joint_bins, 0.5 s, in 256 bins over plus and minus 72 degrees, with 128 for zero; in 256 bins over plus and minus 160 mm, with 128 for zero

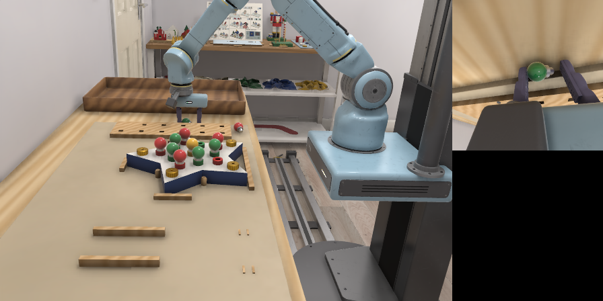R joints -3 42 -16 100 5 46 57, 583 -70 775, 0 0 -100, -100 1 0, 47. Torso joints 408. Base. Camera 493 1129 1181, -4 -92 -38, -100 3 3

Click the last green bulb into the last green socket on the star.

128 128 128 128 128 128 128 0 128 128 128 128
